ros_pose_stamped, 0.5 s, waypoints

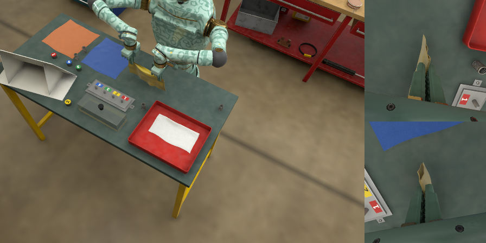R 448 -118 980, -1 0 -100, -100 10 1, 3. L 470 83 980, -2 0 -100, 100 -5 -2, 3. Base. Camera 1402 585 2271, -49 -17 -85, -46 88 9
right_pose: {position: {x: 0.4478, y: -0.1177, z: 0.9799}, orientation: {x: 0.672, y: -0.741, z: -0.004, w: 0.004}}
right_gripper: {position: 0.0032}
left_pose: {position: {x: 0.4702, y: 0.0829, z: 0.9802}, orientation: {x: -0.726, y: -0.688, z: 0.006, w: 0.007}}
left_gripper: {position: 0.0032}
base: {forward: 0.0000, left: 0.0000, turn_left: 0.000}

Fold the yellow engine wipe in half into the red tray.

right_pose: {position: {x: 0.4543, y: -0.1190, z: 1.0266}, orientation: {x: 0.700, y: -0.714, z: -0.003, w: 0.003}}
right_gripper: {position: 0.0012}
left_pose: {position: {x: 0.4613, y: 0.0836, z: 1.0272}, orientation: {x: -0.709, y: -0.705, z: 0.006, w: 0.006}}
left_gripper: {position: 0.0016}
base: {forward: -0.0001, left: 0.0001, turn_left: 0.000}
